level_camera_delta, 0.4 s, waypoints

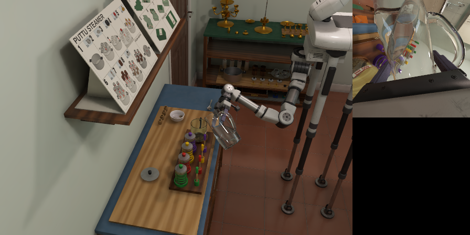R 205 1130 1447, -32 37 -87, 40 -78 -48, 104. Base. Camera 2113, -1 60 80, 100 2 0

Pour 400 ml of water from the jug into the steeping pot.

R490497510490500490490 B500500500
